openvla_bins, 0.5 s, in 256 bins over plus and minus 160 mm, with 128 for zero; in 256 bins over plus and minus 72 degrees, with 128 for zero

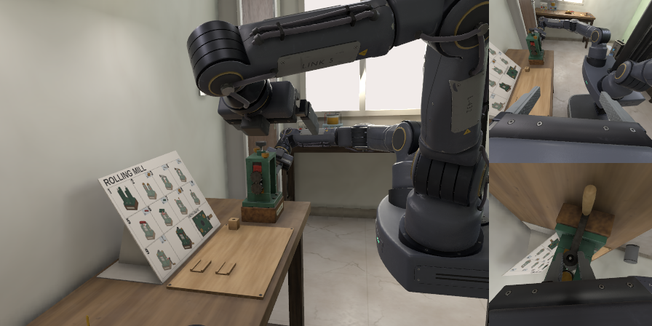R 93 50 1488, -43 69 -58, 90 40 -19, 25. L 60 -60 658, 41 29 87, 90 2 -43, 110. Base. Camera 459, -5 -98 -19

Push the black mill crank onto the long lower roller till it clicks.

128 128 129 128 128 128 91 128 128 128 128 128 128 255 128 128 128
